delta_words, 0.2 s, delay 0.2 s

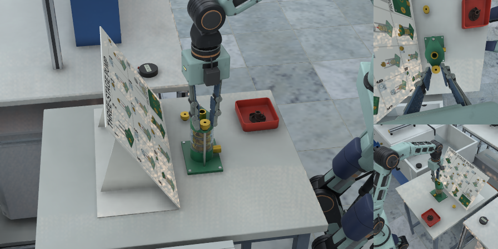R 38 900 1160, 0 100 1, 95 -1 31, 30. Base. Camera 1059, 0 62 78, 100 0 0

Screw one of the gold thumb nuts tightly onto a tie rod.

R up 1 ccw 51 B500500500
